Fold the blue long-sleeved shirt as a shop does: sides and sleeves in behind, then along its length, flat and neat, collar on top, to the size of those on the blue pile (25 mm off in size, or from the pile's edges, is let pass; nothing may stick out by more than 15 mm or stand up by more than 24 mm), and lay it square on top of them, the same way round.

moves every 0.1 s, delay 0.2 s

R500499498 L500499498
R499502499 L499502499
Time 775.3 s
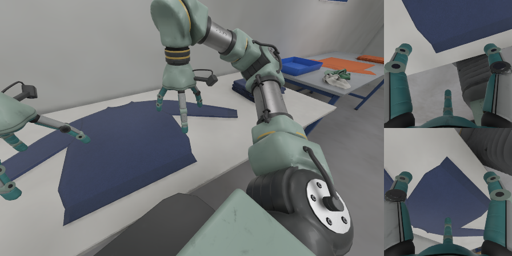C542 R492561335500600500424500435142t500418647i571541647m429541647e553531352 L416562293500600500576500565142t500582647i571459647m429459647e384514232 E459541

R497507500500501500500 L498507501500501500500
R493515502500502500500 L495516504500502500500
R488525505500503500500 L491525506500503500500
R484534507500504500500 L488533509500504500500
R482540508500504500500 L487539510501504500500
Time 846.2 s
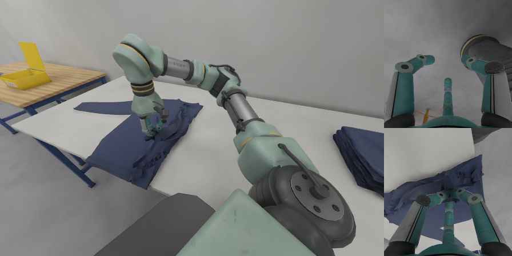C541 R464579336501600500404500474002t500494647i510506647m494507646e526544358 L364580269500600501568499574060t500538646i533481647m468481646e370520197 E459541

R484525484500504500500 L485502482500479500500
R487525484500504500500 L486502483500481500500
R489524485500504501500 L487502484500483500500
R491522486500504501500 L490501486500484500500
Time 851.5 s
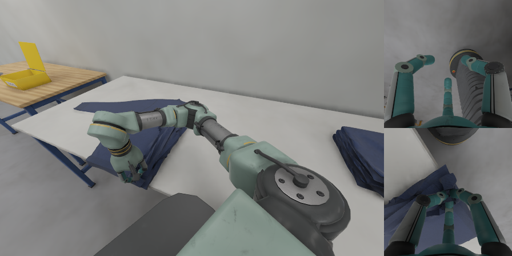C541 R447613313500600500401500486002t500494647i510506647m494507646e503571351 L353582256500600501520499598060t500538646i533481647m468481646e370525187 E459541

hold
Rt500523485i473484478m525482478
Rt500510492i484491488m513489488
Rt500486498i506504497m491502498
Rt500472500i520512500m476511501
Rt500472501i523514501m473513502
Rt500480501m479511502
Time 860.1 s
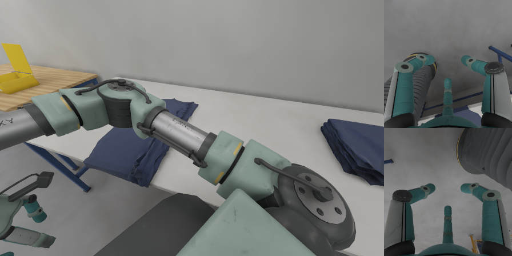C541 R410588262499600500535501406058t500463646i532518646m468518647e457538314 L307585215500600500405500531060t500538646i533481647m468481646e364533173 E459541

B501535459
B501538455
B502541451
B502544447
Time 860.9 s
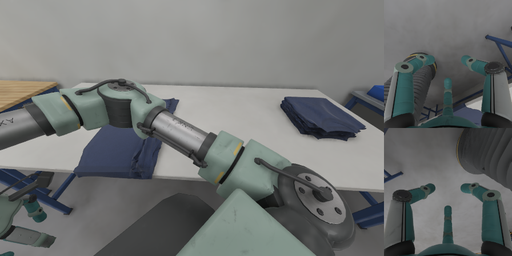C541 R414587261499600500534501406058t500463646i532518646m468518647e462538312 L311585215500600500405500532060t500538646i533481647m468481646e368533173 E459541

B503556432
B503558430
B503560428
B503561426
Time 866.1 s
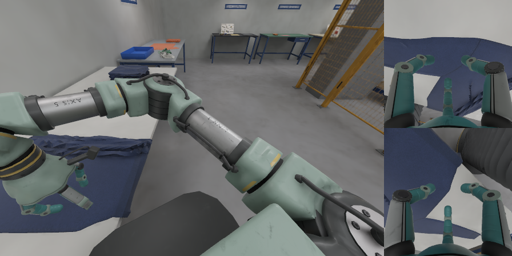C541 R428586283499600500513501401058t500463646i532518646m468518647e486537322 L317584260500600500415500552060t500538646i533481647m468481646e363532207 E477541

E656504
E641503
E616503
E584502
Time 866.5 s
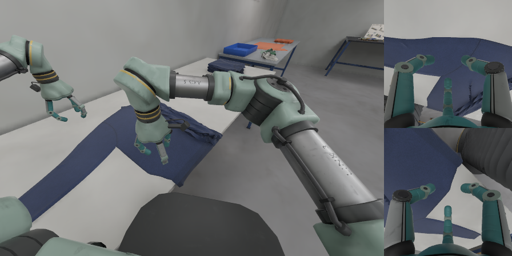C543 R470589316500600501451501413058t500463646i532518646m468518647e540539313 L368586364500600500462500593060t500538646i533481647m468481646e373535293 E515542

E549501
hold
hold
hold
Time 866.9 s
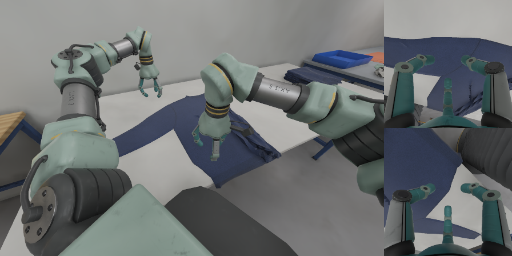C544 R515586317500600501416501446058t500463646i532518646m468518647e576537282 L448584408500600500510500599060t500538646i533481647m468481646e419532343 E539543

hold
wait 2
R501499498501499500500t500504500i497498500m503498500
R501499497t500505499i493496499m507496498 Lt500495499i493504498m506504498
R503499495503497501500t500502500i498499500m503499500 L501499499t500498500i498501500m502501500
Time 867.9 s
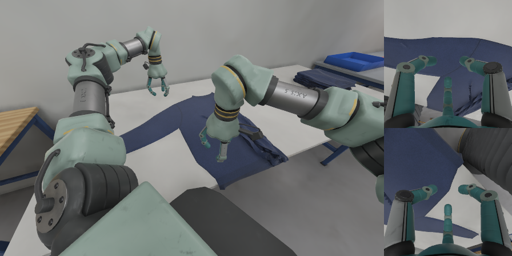C543 R518587313499600504416501446044t500469646i526515645m474515645e578538275 L454584407500600500515500599049t500534646i528484646m473484645e422532344 E541543

R508500489509489505500t500492502i510506503 L502503500t500501500
R509501488510487505500 L502503501i501500500
R510502487511486505500 L502503501500501500500
R510502486511485506500 L501504501
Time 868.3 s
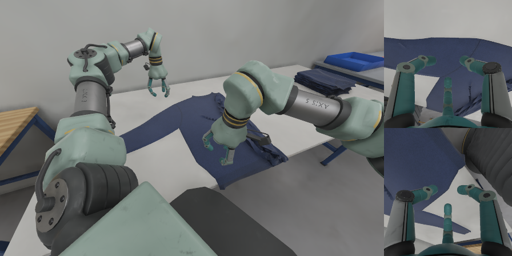C543 R520587310493599513422502437047t500468646i527515646m473515646e585540272 L454586408499600500515500599054t500535647i530482647m470482647e423533344 E541543

R511502486512485506500 L502505501
R511503487512485507500 L502505500
R510503487512485506500 L502505500
R510503487512485506500 L501505500
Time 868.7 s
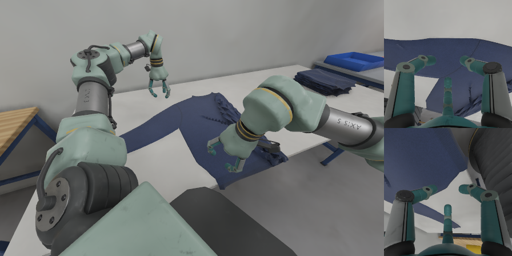C543 R523588307483596523433507426049t500467646i528516646m471516646e595546267 L455588409499600500515500599054t500535647i531482647m470482647e424534345 E541543

R509504487512485506500 L501506501
R509505488512484507500 L501506501
R509505488512484507500 L502506500501501499500
R509505489512484506500 L502506500
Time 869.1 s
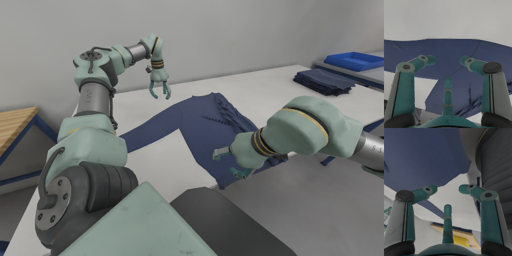C543 R526589303472590532446513417049t500467646i528516646m471516646e604553260 L455590410499600500515500599054t500535647i531482647m470482647e424535346 E541543

R509506489512485506500 L501507500
R508506490512485506500 L501507500
R508506490512485507500 L501507500
R508506490512485507500 L501507500
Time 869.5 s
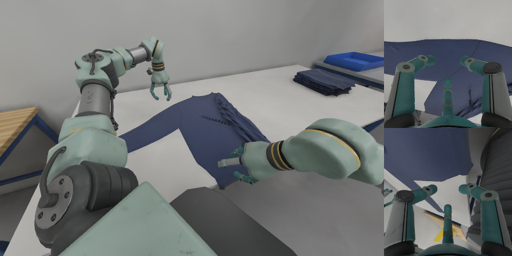C543 R528591301459583538461522411049t500467646i528517646m471516646e612562251 L455593410500600500516500599054t500535647i531482647m470482647e424536346 E541543

R507507490512485507500 L501507500
R507507491512487507500 L501507499
R506508491511490509500 L501508499
R506509492511494511500 L500508499
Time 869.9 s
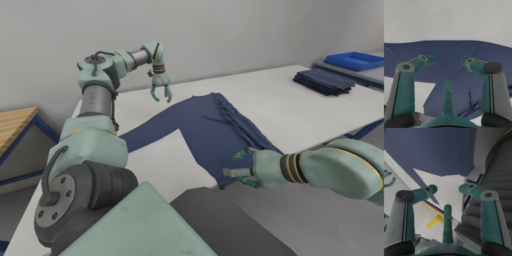C543 R530593298446574540474531409049t500467646i528517646m471516646e617572241 L456596411500600500516500599054t500535647i531482647m470482647e425538347 E541543

R506510491510498512500 L500508499500501500500
R506512491510500513500 L500508499
R506513491509500513500 L501509499
R505515492509500513500 L501510500
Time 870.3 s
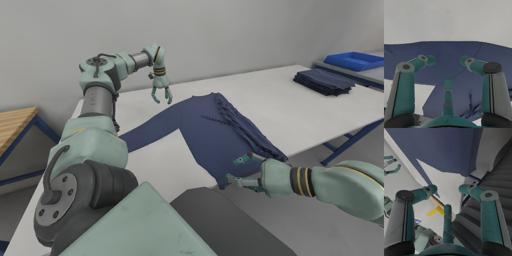C543 R532596296435562545476539411050t500467646i528517646m471516646e620584229 L456599411500600500517500599054t500535647i531482647m470482647e425539347 E541543

R505516493509500513500 L501510500
R505517493510500514500 L501510499
R505518493510500514500 L501510499
R504519493510500514500 L500511499
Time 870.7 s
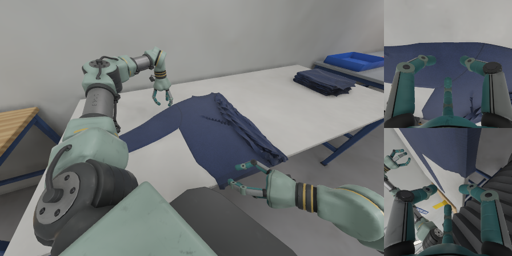C543 R534601294427547550470544415050t500467646i528517646m471516646e619596216 L456603412500600500517500599054t500535647i531482647m470482647e425541348 E541543

R504521493509500513500 L500511499
R504521494509500513500 L500512499
R504521494509500513500 L500511499
R504520495509501512500 L500511499
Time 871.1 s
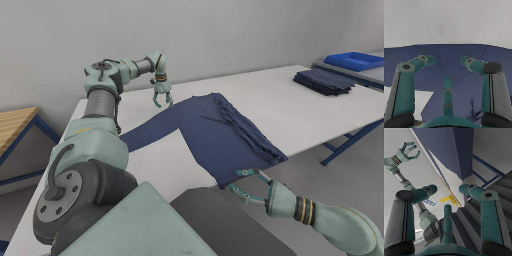C543 R535607292421530554463548420050t500467646i528517646m471516646e615607203 L456607412500600500517500599054t500535647i531482647m470482647e426543348 E541543

R503520495508501511500 L501510499
R502518495507501510500 L501509499
R501516496507500510500 L501508498
R501513497506500508500 L500506499
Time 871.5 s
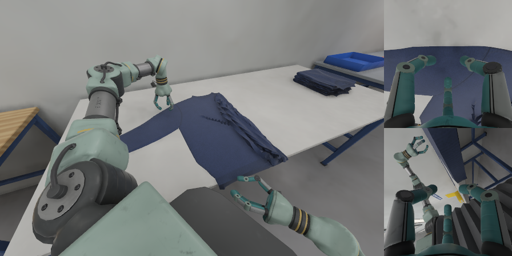C543 R536614291418514556456550425050t500467646i528517646m471516646e609616193 L456611412500600500517500599054t500535647i531482647m470482647e426545348 E541543

R501511497505500507500 L500505499
R501507498 L500503499
R500505498502500503500 L500501498
L500500498
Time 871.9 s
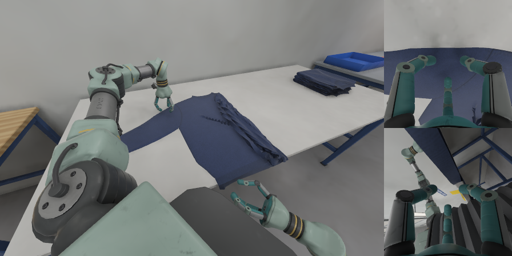C543 R536618290418502557452550428050t500467646i528517646m471516646e602623189 L456614412500600500517500599054t500535647i531482647m470482647e426546349 E541543

R500501499501500501500 L500499498
hold
R500499498
hold
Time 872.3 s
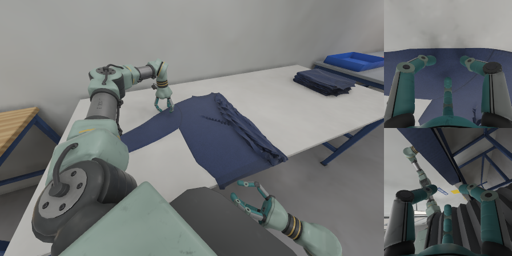C543 R536619290418500557451550429050t500467646i528517646m471516646e600624188 L456614412500600500517500599054t500535647i531482647m470482647e426546349 E541543

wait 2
R500499499 L500500498
L500501498
L500502498
L500502499
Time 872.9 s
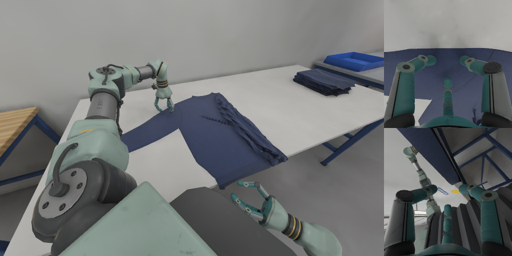C543 R536619290418500557451550429050t500467646i528517646m471516646e599624188 L457615412500600500517500599054t500535647i531482647m470482647e426546349 E541543

L500502499
L500502499
L500502498
L500502498
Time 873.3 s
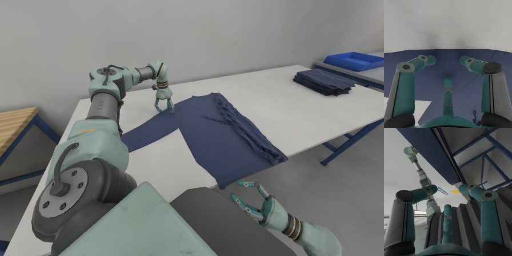C543 R536619290418500557451550429050t500467646i528517646m471516646e599624188 L456616412500600500517500599054t500535647i531482647m470482647e426547349 E541543

L500502498
L500502498
L500502499
L500502499
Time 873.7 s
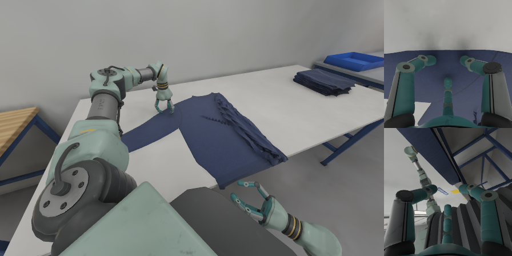C543 R536619290418500557451550429050t500467646i528517646m471516646e599624188 L456617412500600500517500599054t500535647i531482647m470482647e426548349 E541543

L500502499
L500502498
hold
hold
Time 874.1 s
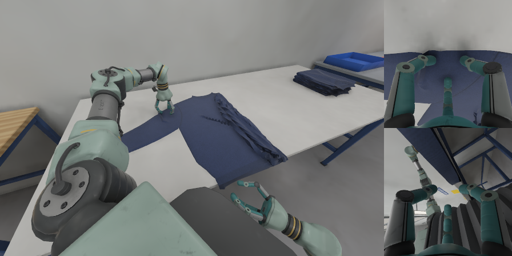C543 R536619290418500557451550429050t500467646i528517646m471516646e599625188 L456618412500600500517500599054t500535647i531482646m470482646e426548349 E541543

hold
Lt500495500i496502500m503502500
L501501499m504502500
Lt500495500
L502501499t500495500i496502500m503502500
Lt500495500m503502500
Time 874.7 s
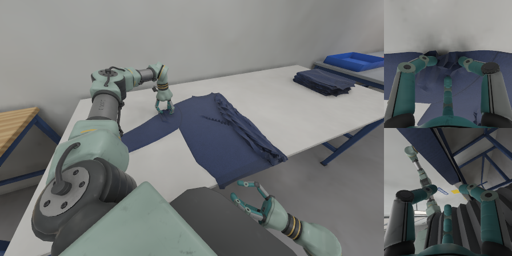C543 R536619290418500557451550429050t500467646i528517646m471516646e599625188 L457618412500600500517500599048t500531647i528484646m472484646e427548349 E541543

L502502498t500495500i497502501m503502501
Lt500495500i497502501m503502501
L502501498t500495500i496502500m503503500
Lt500495500i496502500m504503500
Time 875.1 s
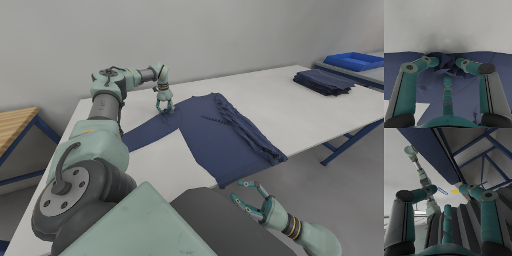C543 R536619290418500557451550429050t500467646i528517646m471516646e599625188 L457618413501600500517500599039t500526647i525486646m476485646e427548349 E541543

L501501498t500495500i496502500
L501501498t500495500i496502500m503503500
L501501498t500495500i496502500m503503500
L501502498t500495500i496502500m503503500
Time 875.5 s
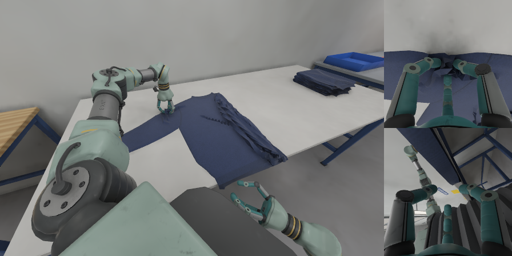C543 R536619290418500557451550429050t500467646i528517646m471516646e599625188 L458618412501600500517500599029t500520647i521488646m479487646e427548349 E541543

L502501498t500495500i496502500m503502500
Lt500495500m503502500
L501502498t500495500i496502500m503502500
L501502499t500495500m503503500
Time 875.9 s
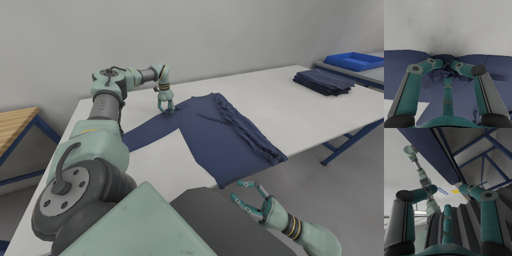C543 R536619290418500557451550429050t500467646i528517646m471516646e599625188 L459618412501600500517500599020t500514647i517491646m483489646e427548349 E541543

L501501498t500495500i496502500m503503500
L501501498t500495500i496503500m503503500
Lt500498500i496503500m504503500
L500502498t500500499i495503500m504503500
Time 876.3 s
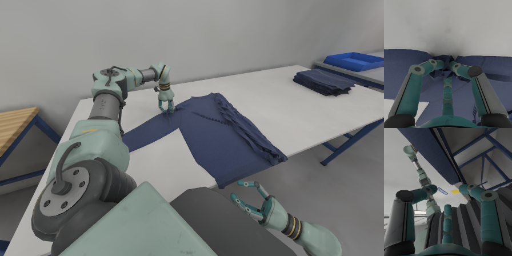C543 R536619290418500557451550429050t500467646i528517646m471516646e599625188 L459618412501600500517499599013t500509647i514491647m485490647e428548350 E541543

Li499501499m505504500
Lm505504499
L499502499m503503499
Lt500494497i492505496m506504496
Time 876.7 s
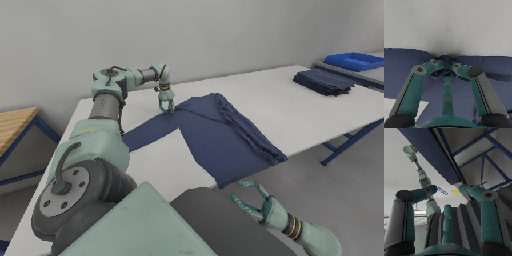C543 R536619290418500557451550429050t500467646i528517646m471516646e599625188 L460618412501600500517500599011t500510647i513492647m488492647e428548350 E541543

Lt500489495i485509493m512508493
Lt500486492i481511489m516510489
Lt500487493i483510490m516510490
hold
hold
